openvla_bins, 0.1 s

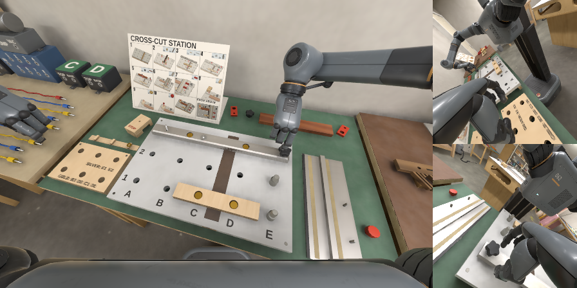R 203 -16 524, -2 60 80, -29 76 -58, 22, tips 17 20 124, 26 74 125, 6 43 75, -13 40 66. L -470 -19 437, 0 61 79, -96 -22 17, 18, tips 17 -22 108, 26 -70 109, 6 -44 75, -13 -40 67. Base. Head 0 53. Camera 533, 0 -60 -80

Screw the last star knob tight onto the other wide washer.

130 132 125 128 134 134 76 128 128 128 128 128 128 128 128 128 128 128 128 128 128 128 128 128 128 49 128 128 128 128 128 128 128 128 128 128 128 128 128 128 128 128 128
